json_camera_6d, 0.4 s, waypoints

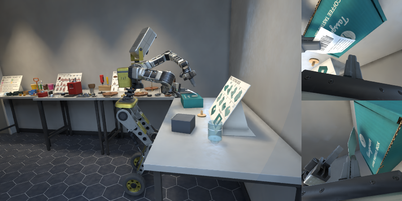R 297 -90 1518, 89 0 46, -12 96 24, 0. L 378 -131 1534, 45 89 -7, 83 -39 40, 0. Base. Camera 418, -6 -97 -23
{"right": {"position": [0.297, -0.090, 1.518], "rotation": [0.445, 0.263, -0.856, -0.118, 0.965, 0.235], "gripper": 0.000}, "left": {"position": [0.378, -0.131, 1.534], "rotation": [-0.331, 0.240, 0.913, 0.827, -0.392, 0.403], "gripper": 0.000}, "base": [0.000, 0.000, 0.000]}

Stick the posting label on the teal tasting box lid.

{"right": {"position": [0.296, -0.091, 1.521], "rotation": [0.452, 0.262, -0.852, -0.118, 0.965, 0.234], "gripper": 0.000}, "left": {"position": [0.378, -0.131, 1.534], "rotation": [-0.331, 0.241, 0.912, 0.827, -0.392, 0.403], "gripper": 0.000}, "base": [0.000, 0.000, 0.000]}
